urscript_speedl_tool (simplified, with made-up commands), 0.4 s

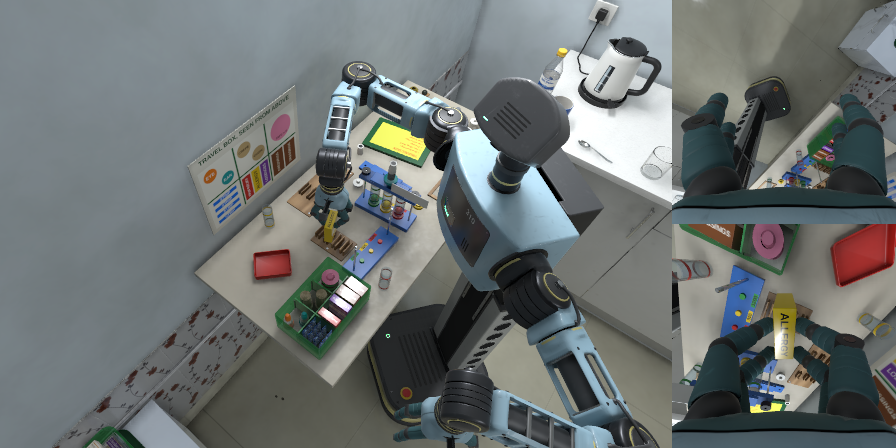R 3 996 715, 1 100 2, -97 0 25, 17, tips 19 -16 131, 19 18 130, -19 17 131, -19 -17 131. L 191 871 159, 0 100 1, -99 0 11, 112, tips 19 66 131, 19 -66 131, -19 -66 131, -19 66 131. Base. Camera 1190, 1 82 57, 100 -1 0

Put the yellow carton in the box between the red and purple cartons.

right: speedl(in_tool([0.272, -0.042, 0.013, 0.00, 0.00, -1.51]), a=5)
right: rq_move(249)
right: set_thumb([0.000, 0.000, 0.000])
right: set_index([0.000, 0.000, 0.000])
right: set_middle([0.000, 0.000, 0.000])
right: set_ring([0.000, 0.000, 0.000])
left: speedl(in_tool([0.002, -0.001, 0.001, 0.00, 0.00, 0.00]), a=5)
left: rq_move(0)
left: set_thumb([0.000, 0.000, 0.000])
left: set_index([0.000, 0.000, 0.000])
left: set_middle([0.000, 0.000, 0.000])
left: set_ring([0.000, 0.000, 0.000])
set_base([0.000, 0.000, 0.000])
